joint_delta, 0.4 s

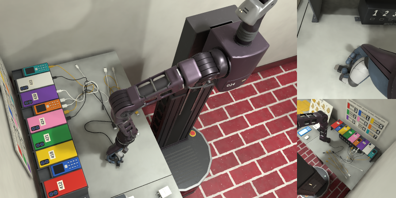R joints -16 75 -75 91 -17 -42 -125, 101 -484 6, 54 8 -84, -47 -80 -37, 5, tips 15 27 91, 15 53 92, 5 36 62, -8 34 56, -18 33 50. Torso joints 840. Base. Camera 575 -745 1450, -43 32 -84, 43 90 12

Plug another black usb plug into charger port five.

R548458486521622346348499t499499500i500500500m500500500l501500500 B500500500
